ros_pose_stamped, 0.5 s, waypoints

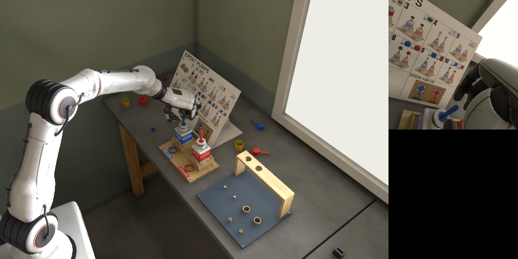R 693 330 993, 9 -1 -100, 97 -21 9, 23, tips 23 35 156, 24 97 157, 9 61 100, -14 57 86, -31 57 79. Base. Camera 241 -658 1942, 33 65 -68, 89 -46 -1
pose: {position: {x: 0.6926, y: 0.3300, z: 0.9930}, orientation: {x: 0.778, y: 0.626, z: 0.031, w: 0.032}}
gripper: {position: 0.0235}
thumb: {thumb_x: 0.0234, thumb_y: 0.0345, thumb_z: 0.1563}
index: {index_x: 0.0237, index_y: 0.0973, index_z: 0.1569}
middle: {middle_x: 0.0093, middle_y: 0.0613, middle_z: 0.0999}
ring: {ring_x: -0.0137, ring_y: 0.0572, ring_z: 0.0856}
little: {little_x: -0.0310, little_y: 0.0570, little_z: 0.0790}
base: {forward: 0.0000, left: 0.0000, turn_left: 0.000}

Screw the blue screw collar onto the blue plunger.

pose: {position: {x: 0.6899, y: 0.3336, z: 1.0211}, orientation: {x: 0.771, y: 0.635, z: 0.029, w: 0.033}}
gripper: {position: 0.0326}
thumb: {thumb_x: 0.0220, thumb_y: 0.0291, thumb_z: 0.1604}
index: {index_x: 0.0219, index_y: 0.1041, index_z: 0.1613}
middle: {middle_x: 0.0093, middle_y: 0.0619, middle_z: 0.1047}
ring: {ring_x: -0.0137, ring_y: 0.0573, ring_z: 0.0931}
little: {little_x: -0.0307, little_y: 0.0568, little_z: 0.0826}
